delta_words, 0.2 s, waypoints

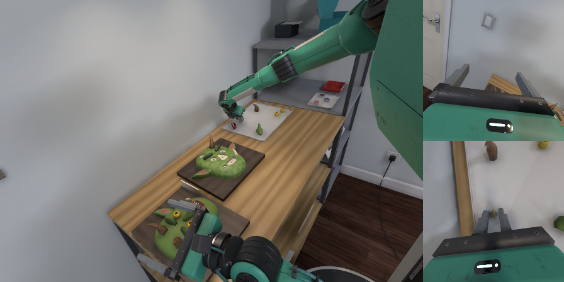R 85 656 1147, 35 83 43, 78 0 -63, 24. L -160 403 275, -89 7 44, 42 -23 88, 110. Base. Camera 688, -7 57 82, 99 13 0

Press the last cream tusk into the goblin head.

R down 1 tipaway 0 L right 0 tipaway 0 B500500500
